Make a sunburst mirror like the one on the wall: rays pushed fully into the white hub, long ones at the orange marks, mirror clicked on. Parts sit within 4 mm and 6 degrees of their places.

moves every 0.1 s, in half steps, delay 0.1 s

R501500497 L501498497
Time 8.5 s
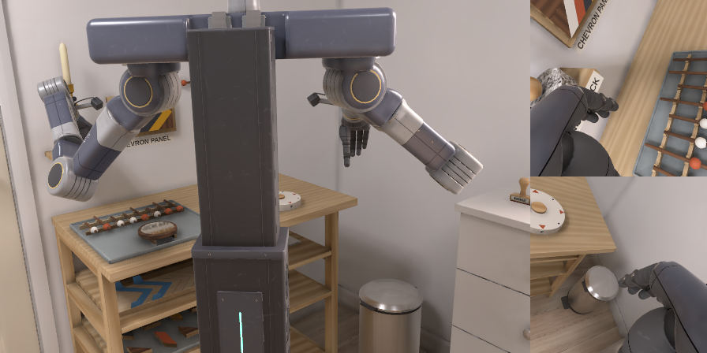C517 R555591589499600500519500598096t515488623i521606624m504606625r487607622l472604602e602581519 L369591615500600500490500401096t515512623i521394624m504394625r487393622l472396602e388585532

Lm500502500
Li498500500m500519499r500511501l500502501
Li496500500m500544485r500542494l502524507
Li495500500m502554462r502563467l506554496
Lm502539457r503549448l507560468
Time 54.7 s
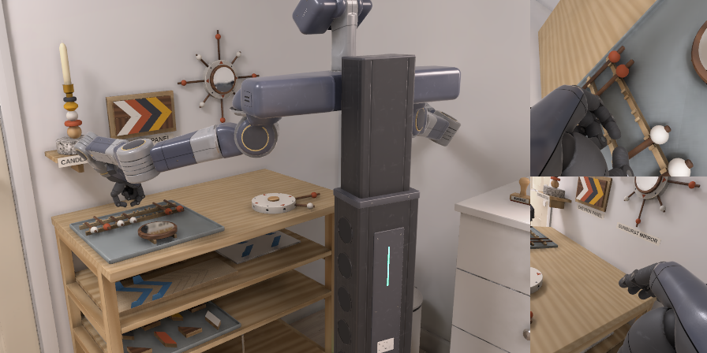C517 R587605718448580472416458536096t515488623i521606624m504606625r487607622l472604602e639585650 L389637631486599507420493440002t518465606i518440608m506457574r490460566l478461559e421581557

hold
hold
hold
L502500499
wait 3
L502502499
L502508499
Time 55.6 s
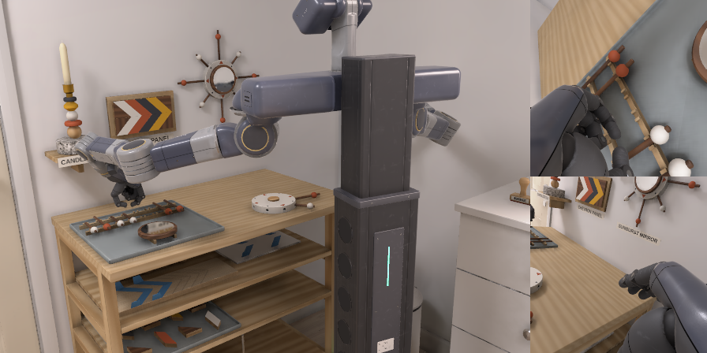C517 R587605718448580472416458536096t515488623i521606624m504606625r487607622l472604602e639585650 L389637632486599507420493440002t518465606i518440608m506457574r490460566l478461559e421581557

L500522500
L500534500500502500500
L500538500
L497536499t500497501i500505500
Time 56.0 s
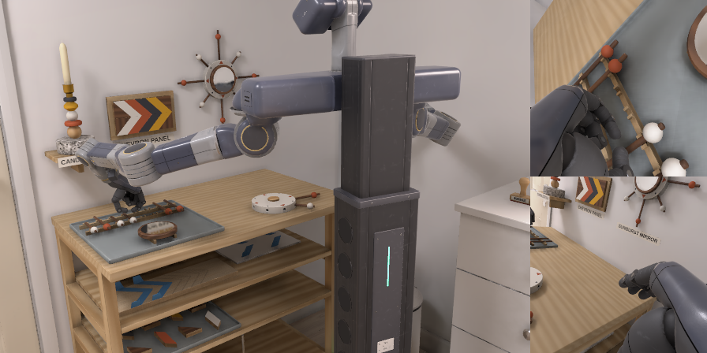C517 R587605718448580472416458536096t515488623i521606624m504606625r487607622l472604602e639585650 L389643632486599507420493441002t518465606i518440608m506457574r490460566l478461559e422583558

L498524501t500496501
L502512499t500496500i501506499
L502504499t500502500i501506499
Lt500500499i500502499m500499500
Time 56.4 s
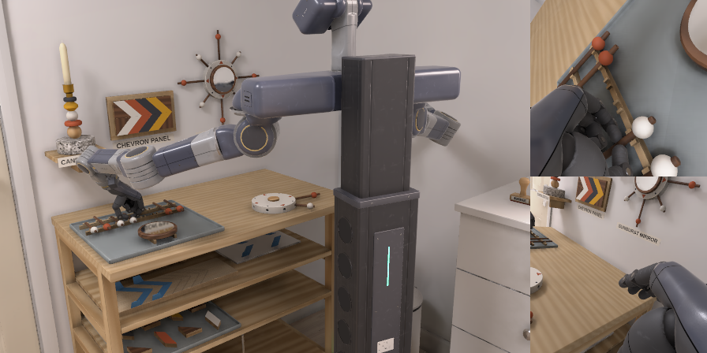C517 R587605718448580472416458536096t515488623i521606624m504606625r487607622l472604602e639585650 L388647632486599507420493441000t517463607i519445608m506457574r490460566l478461559e422586560

Lt501497497i501503497m500500498r500500498l501500498
L501502497t501494497i501503497m500500497r500500497
Lt501494498i501505498m500500497r500500497l501500497
Lm500500497r500500497
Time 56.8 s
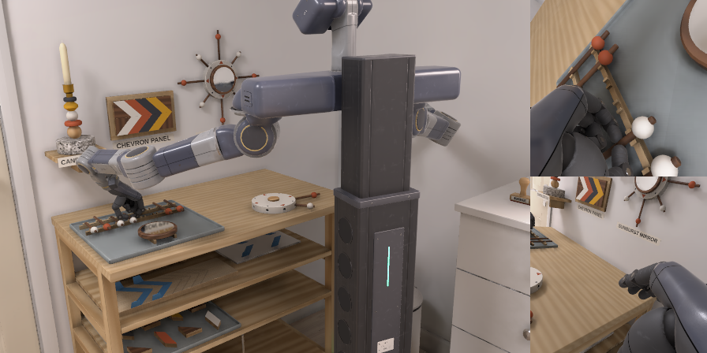C517 R587605718448580472416458536096t515488623i521606624m504606625r487607622l472604602e639585650 L388648632486599507420493441000t518464605i519446607m506457572r490460564l479461558e423586560

L502494496m500500497r500500497l501500498
L501484497m500500497r500500497l500500498
L502466499i501505497m500500497r500500497l500500498
L502454499e496474493
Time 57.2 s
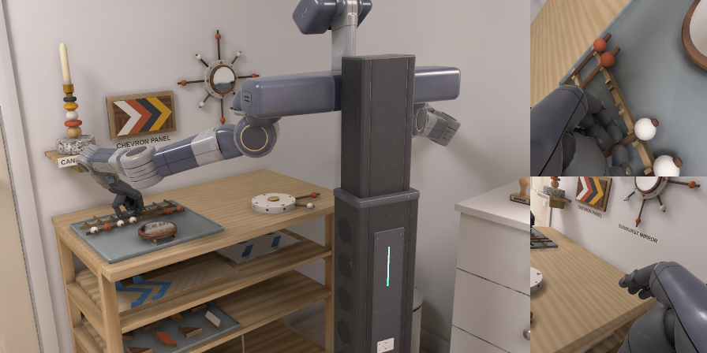C517 R587605718448580472416458536096t515488623i521606624m504606625r487607622l472604602e639585650 L388645632486599507420493441000t518463606i519446608m506457568r490460560l479460555e422586560

L501460497m500500497r500499497l500499498
L501474497
hold
Lm500499498r500499499l500499499
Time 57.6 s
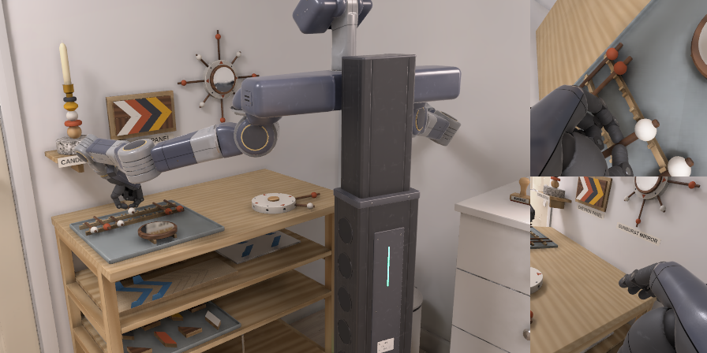C517 R587605718448580472416458536096t515488623i521606624m504606625r487607622l472604602e639585650 L388638632486599507420493441000t518463606i520446608m506457565r490459557l479460552e421582558

hold
L502498499
Lm500499499r499499499l500499499
hold
hold
L502498499
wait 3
L512490504502494499500
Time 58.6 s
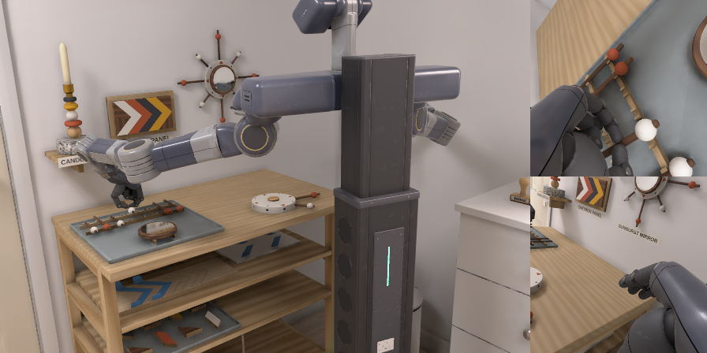C517 R587605718448580472416458536096t515488623i521606624m504606625r487607622l472604602e639585650 L388638632486599507420493441000t518463606i520446608m506455562r490458556l478458551e421581558

L528482510502486499500
L558476527499470498500
L588474543499456498500e502500456
L606484553501446497500e500494464
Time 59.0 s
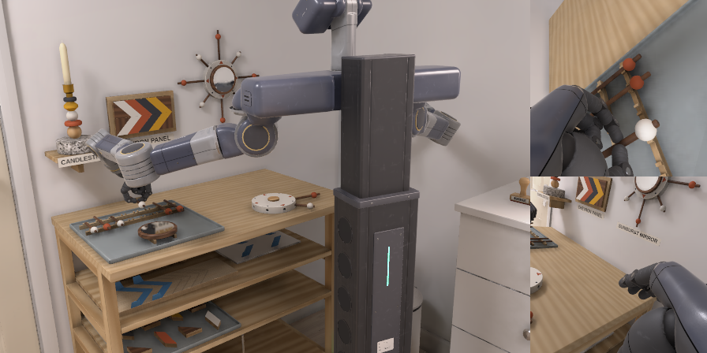C517 R587605718448580472416458536096t515488623i521606624m504606625r487607622l472604602e639585650 L397634637486599504431493428000t518463606i520446608m506455562r490458556l478458551e422582553

L613494555501442494500
L610498555501444494500
L606498553502446496500e493472519
L605498551502446496500e494480538
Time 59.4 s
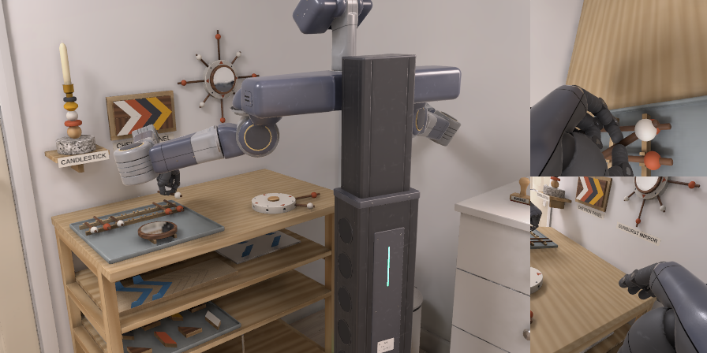C517 R587605718448580472416458536096t515488623i521606624m504606625r487607622l472604602e639585650 L421633649487599499466494406000t518463606i520446608m506455562r490458556l478458551e421581548

L604498549502448496500e503524555
L602498550502446496500e510546574
L601498551502444496500
L604500554503442498500
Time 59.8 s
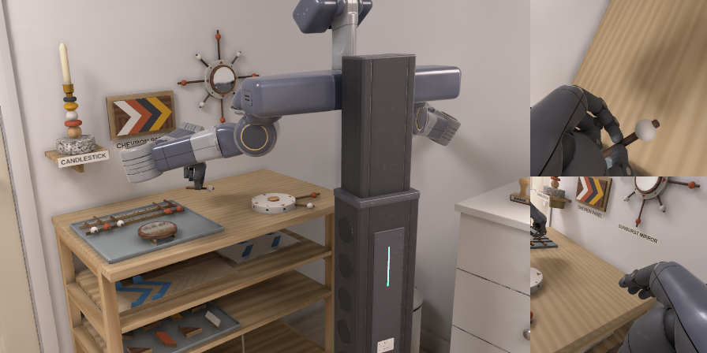C517 R587605718448580472416458536096t515488623i521606624m504606625r487607622l472604602e639585650 L444633660491599495505496400000t518463606i520446608m506455562r490458556l478458551e422583560

L610498555503440498500
L613498555505440497500e554506641
L613498555505440497500
L613498555503440498500e597498642
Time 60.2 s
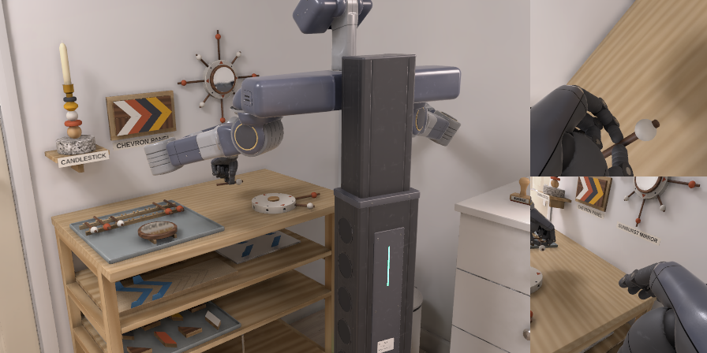C517 R587605718448580472416458536096t515488623i521606624m504606625r487607622l472604602e639585650 L468633673495600495547498412000t518463606i520446608m506455562r490458556l478458551e430586588

L614500554504440499500e615488632
L613498555504442499500e632488617
L615498556504442499500e647492597
L609508550504446499500e655494576
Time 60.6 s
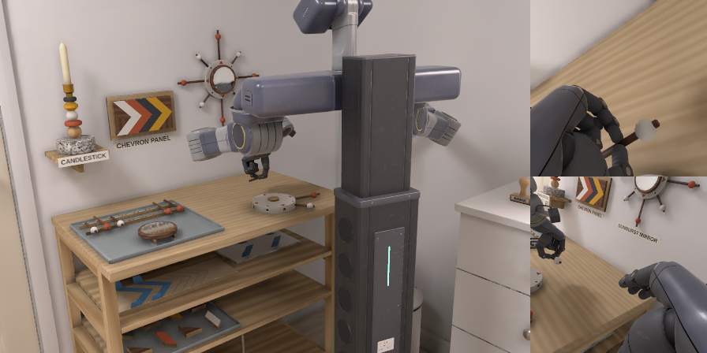C517 R588605718448580472416458536096t515488623i521606624m504606625r487607622l472604602e639585650 L493633686498600496581499442000t518463606i520446608m506455562r490458556l478458551e454584616

L592522542503454501500e647496550
L574538533503462501500e634500529
L547556517503476501500
L518566502503488501500
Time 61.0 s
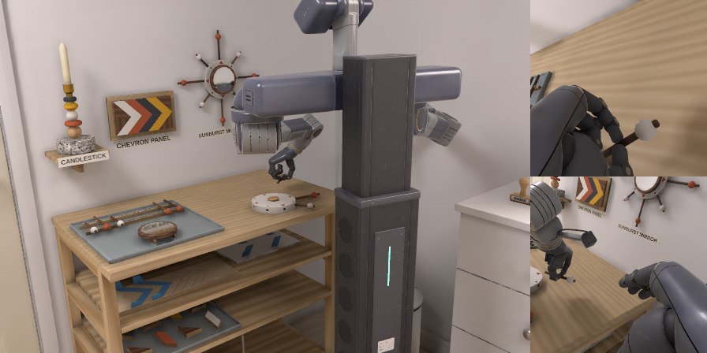C517 R588605718448580472417458536096t515488623i521606624m504606625r487607622l472604602e639585650 L513640695499600497596500471000t518463606i520446608m506455562r490458556l478458551e486584628

L500550493
L497524488
L495506489
L498500494
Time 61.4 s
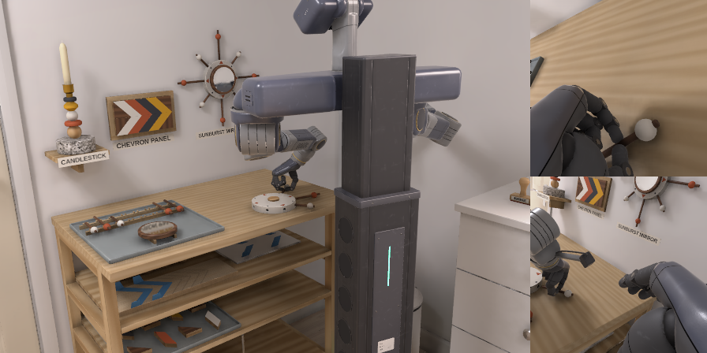C517 R587605718448580472416458536096t515488623i521606624m504606625r487607622l472604602e639585650 L514649694499600498597501475000t518463606i520446608m506455562r490458556l478458551e491588627

hold
hold
hold
hold
L497498495
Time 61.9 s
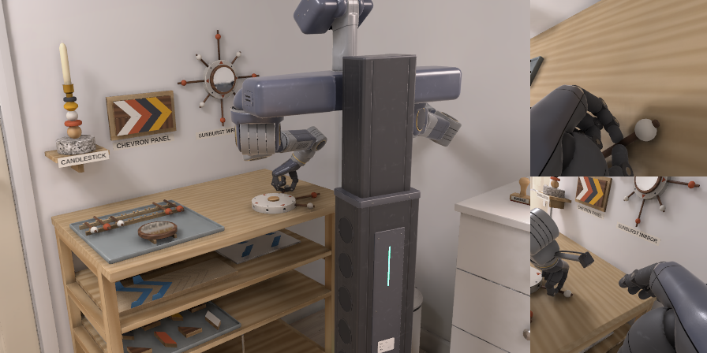C517 R588605718448580472417458536096t515488623i521606624m504606625r487607622l472604602e639585650 L514649694499600498597501474000t518463606i520446608m506455562r490458556l478458551e491589627

hold
Lt502495498i500506496r500499500
L498498497
hold
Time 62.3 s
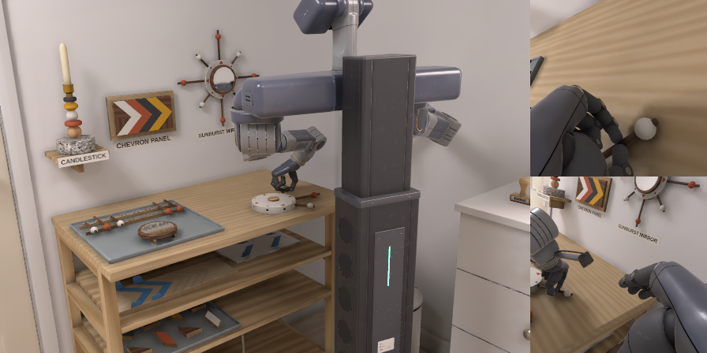C517 R588605718448580472417458536096t515488623i521606624m504606625r487607622l472604602e639585650 L513649693499600498597501474000t519463606i519446608m506455562r490457556l478458551e491589627

hold
L498500497502502499500
L498500497503506498500
L496502498505510497500
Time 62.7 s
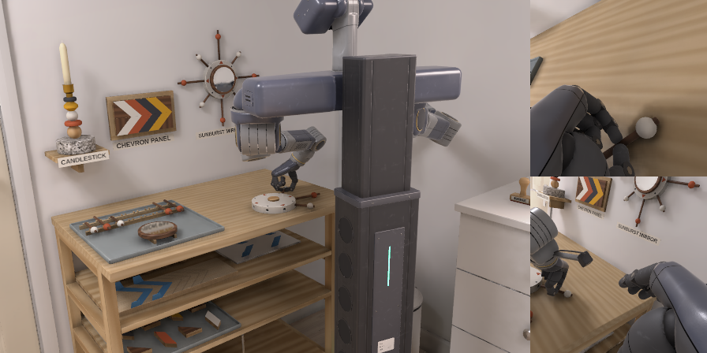C517 R588605718448580472417458536096t515488623i521606624m504606625r487607622l472604602e639585650 L513649693499600499596501473000t519463606i519446608m506455562r490457556l478458551e490589627

L496502498505510497500
L497500495505508497500
L498500489
L495500484
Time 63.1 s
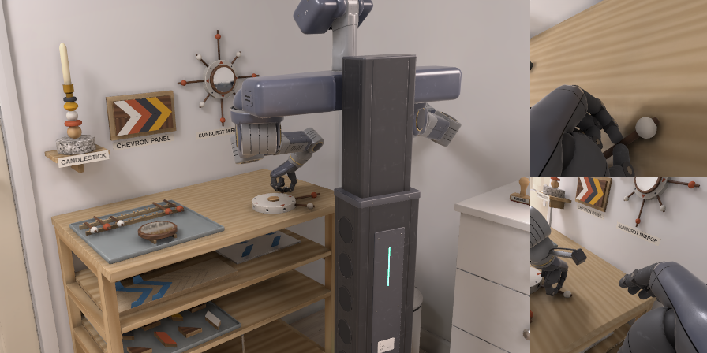C517 R588605718448580472417458536096t515488623i521606624m504606625r487607622l472604602e639585650 L513649693501600502594499467000t519463606i519446608m506455562r490457556l478458551e485590626

L493498478
L491498475498500501500
L491500475
L491500475496500501500
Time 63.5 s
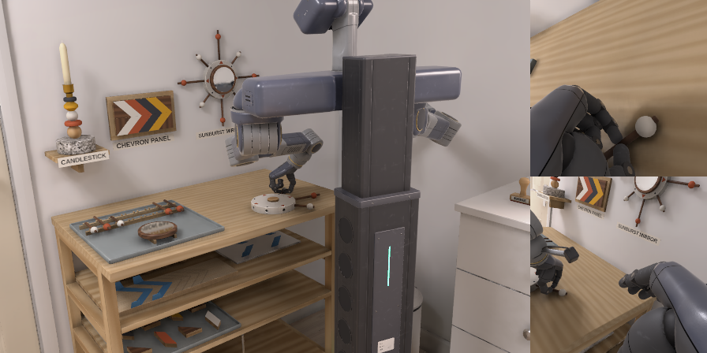C517 R588605718448580472417458536096t515488623i521606624m504606625r487607622l472604602e639585650 L511650689501600501594500467000t520464606i519446608m506455562r490457556l478458551e481592625

L492502474
L494500480496500501500
L497500488
hold
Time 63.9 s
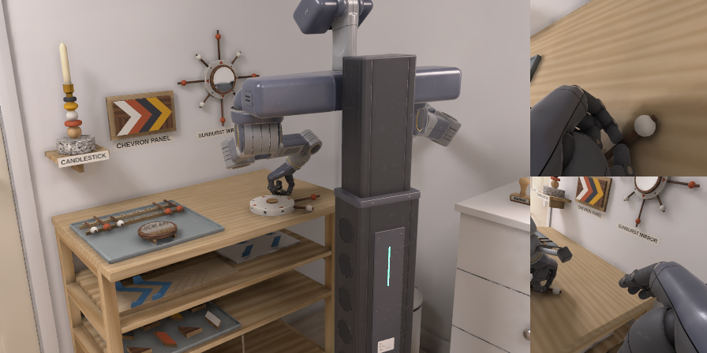C517 R588605718448580472417458536096t515488623i521606624m504606625r487607622l472604602e639585650 L510650685500600498594499467000t520464606i519446608m506455562r490457556l478458551e478593624

hold
hold
Lt499495498i501505497
L501498497t499496498i501504497
L502498496
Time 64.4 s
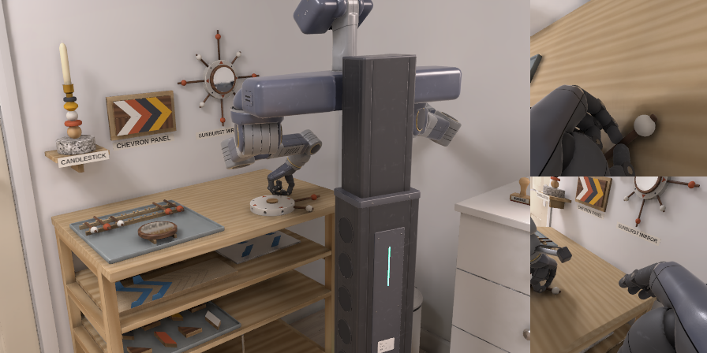C517 R588605718448580472417458536096t515488623i521606624m504606625r487607622l472604602e639585650 L510650685500600498594499467000t519464606i519446608m506455562r490457556l478458551e478593624

L504498495500502500500t499497499
L504498495i501504498e505494504
L502498496m500500501e505494504
Le504496502
